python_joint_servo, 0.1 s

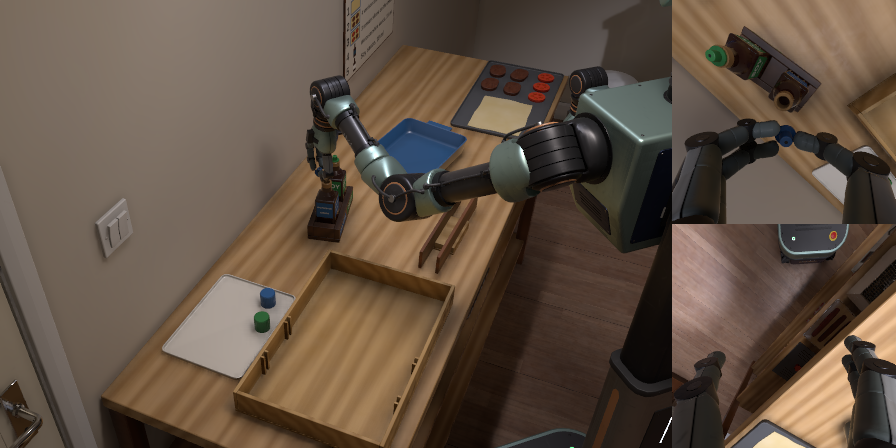R joints 26 -7 90 -7 -115 -90, 536 -195 120, 0 0 -100, 0 100 0, 126, tips 0 -75 146, 12 74 147, -12 74 147. L joints 41 30 70 21 -103 -11, 610 482 194, 15 7 -99, -99 0 -15, 13, tips 0 18 130, 12 -12 131, -12 -12 131. Torso joints 832. Base. Camera -805 935 1229, 73 -26 -63, -33 -94 0
right.servo_j([0.448, -0.120, 1.569, -0.122, -2.014, -1.571])
right.gripper.move(0.126)
right.move_thumb(0.000, -0.075, 0.146)
right.move_index(0.012, 0.074, 0.147)
right.move_middle(-0.012, 0.074, 0.147)
left.servo_j([0.717, 0.516, 1.214, 0.370, -1.800, -0.198])
left.gripper.move(0.013)
left.move_thumb(0.000, 0.018, 0.130)
left.move_index(0.012, -0.012, 0.131)
left.move_middle(-0.012, -0.012, 0.131)
torso.move(0.832)
base.move(0.000, 0.000, 0.000)

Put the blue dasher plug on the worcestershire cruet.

right.servo_j([0.446, -0.120, 1.573, -0.121, -2.016, -1.571])
left.servo_j([0.875, 0.463, 0.972, 0.299, -1.848, -0.278])
left.gripper.move(0.000)
left.move_thumb(0.000, 0.012, 0.127)
left.move_index(0.012, -0.007, 0.128)
left.move_middle(-0.012, -0.007, 0.129)
